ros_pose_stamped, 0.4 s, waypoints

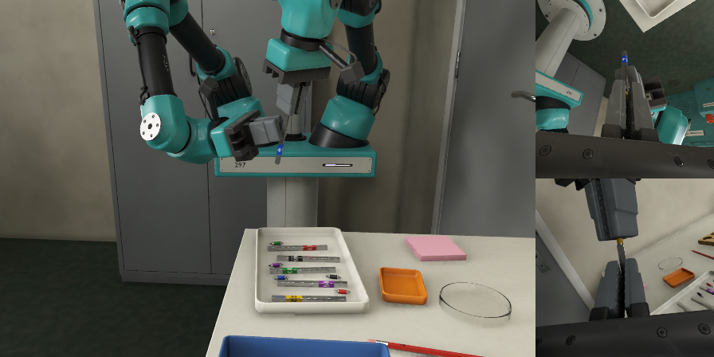R 687 -68 195, 49 84 22, 87 -45 -20, 6. L 709 -45 241, -30 -16 -94, 59 -81 -5, 4. Camera 1480 -79 347, -96 0 -29, 0 100 0
right_pose: {position: {x: 0.6868, y: -0.0681, z: 0.1949}, orientation: {x: -0.570, y: -0.254, z: -0.634, w: 0.457}}
right_gripper: {position: 0.0057}
left_pose: {position: {x: 0.7094, y: -0.0450, z: 0.2409}, orientation: {x: 0.936, y: 0.308, z: -0.169, w: 0.031}}
left_gripper: {position: 0.0043}

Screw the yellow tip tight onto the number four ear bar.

right_pose: {position: {x: 0.6868, y: -0.0682, z: 0.1949}, orientation: {x: -0.570, y: -0.253, z: -0.634, w: 0.458}}
right_gripper: {position: 0.0004}
left_pose: {position: {x: 0.7094, y: -0.0450, z: 0.2400}, orientation: {x: 0.969, y: 0.179, z: -0.162, w: 0.055}}
left_gripper: {position: 0.0155}
